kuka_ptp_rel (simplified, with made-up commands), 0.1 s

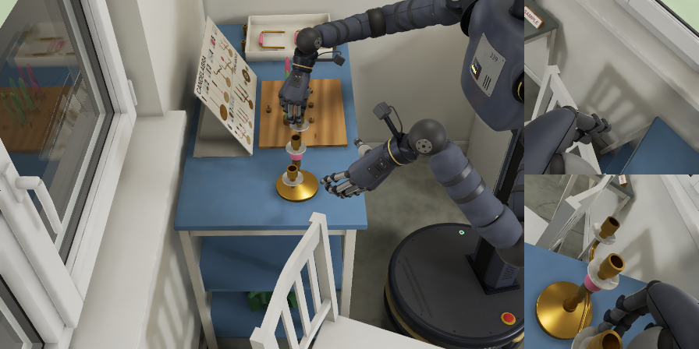R joints 44 44 -39 99 70 -72 -17, 556 -196 186, 0 -1 -100, 61 79 -1, 23, tips 14 26 124, 24 64 126, 7 64 126, -9 40 63, -21 39 57. L joints 44 47 -14 118 63 -89 102, 551 218 394, 25 -80 -55, -75 -52 42, 96, tips 15 12 123, 21 -106 124, 4 -106 125, -13 -107 122, -28 -104 102. Torso joints 769. Base. Camera 843 1122 1332, -9 -69 -72, -98 18 -6

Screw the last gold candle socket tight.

R: PTP_REL {A1 -1.21, A2 -0.82, A3 -0.10, A4 3.51, A5 -9.35, A6 -2.58, A7 14.34}
R: GRIP(8.2)
